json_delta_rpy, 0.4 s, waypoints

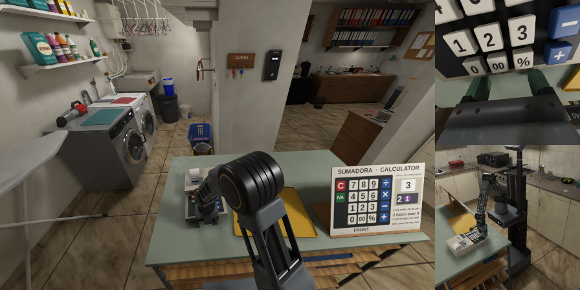R 399 173 21, -2 0 -100, 7 -100 0, 71. Base. Camera 25 159 702, 82 -7 -57, -9 -100 0

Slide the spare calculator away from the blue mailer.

{"arm": {"position": {"x": 0.4, "y": 0.0, "z": -2.1}, "rotation": {"roll": 0.0, "pitch": 0.6, "yaw": 0.0}}, "base": {"forward": 0.5, "left": 0.0, "turn_left": -0.1}}
